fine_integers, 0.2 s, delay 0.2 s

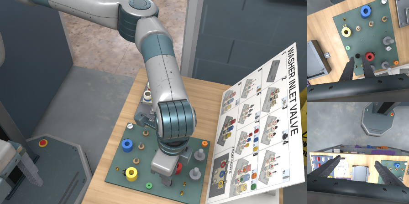R 475 -278 238, 0 0 -100, 0 100 0, 128. L 698 -22 56, 0 0 -100, 7 100 0, 27. Camera 777 -346 776, -23 59 -78, 93 36 0
47520,-27833,23805,-11,-31399,-11,12800,69766,-2156,5562,-1169,-31379,-29,2669

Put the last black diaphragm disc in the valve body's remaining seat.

47535,-27823,23799,-8,-31396,-17,12800,69768,-2216,2816,-1162,-31374,-80,2669
